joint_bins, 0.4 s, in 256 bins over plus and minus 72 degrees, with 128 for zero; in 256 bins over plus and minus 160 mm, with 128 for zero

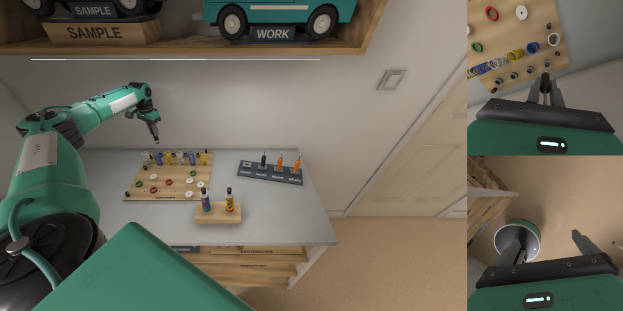R joints 11 78 -16 125 -103 93 -142, 414 -427 146, 0 0 -100, 0 -100 0, 110. L joints 83 73 -88 55 91 -85 -18, 555 762 166, 0 0 -100, 0 100 0, 20. Torso joints 663. Base. Head 31 41. Camera 126 44 662, 64 38 -66, 51 -86 0

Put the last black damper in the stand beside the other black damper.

128 128 128 128 128 128 128 255 132 126 127 147 127 126 138 0 127 128 128 128 128 128
